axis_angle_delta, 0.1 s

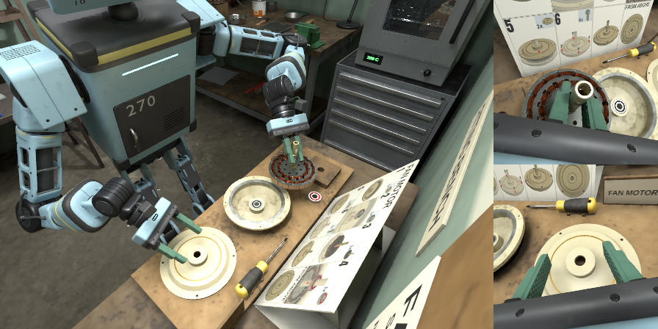R 460 -192 94, 74 35 -58, 42 -91 0, 73. L 510 172 162, 65 -36 -66, -48 -88 0, 17. Base. Camera 807 -335 694, -50 51 -69, 73 69 -2

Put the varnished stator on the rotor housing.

right position: -0.1 0.0 -0.1; rotation: 0.42 0.88 0.24 0.1
left position: -1.0 -3.3 0.3; rotation: 0.00 0.00 1.00 0.5; gripper: 0.1
base: 0.0 0.0 0.0
